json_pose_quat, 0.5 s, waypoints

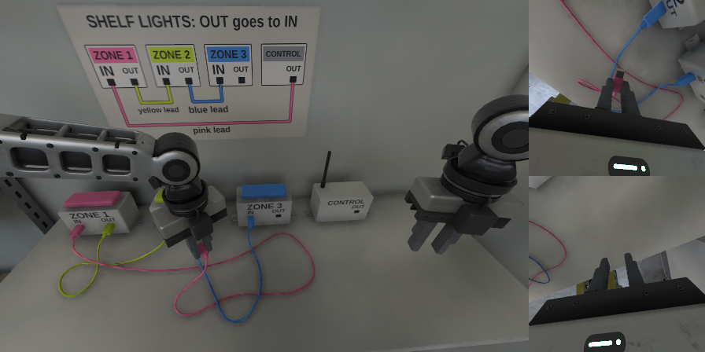R 339 -292 144, 0 0 -100, -19 -98 0, 28. L 397 107 81, -1 0 -100, 60 -80 0, 15. Base. Head -3 36. Camera 127 -5 451, 81 -4 -59, -5 -100 0
{"right": {"position": [0.339, -0.292, 0.144], "rotation": [0.002, -0.996, 0.095, 0.001], "gripper": 0.028}, "left": {"position": [0.397, 0.107, 0.081], "rotation": [0.001, -0.948, -0.318, 0.003], "gripper": 0.015}, "base": [0.000, 0.000, 0.000], "head": [-0.054, 0.629]}

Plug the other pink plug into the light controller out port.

{"left": {"position": [0.397, 0.106, 0.081], "gripper": 0.008}, "base": [0.000, 0.000, -0.291]}
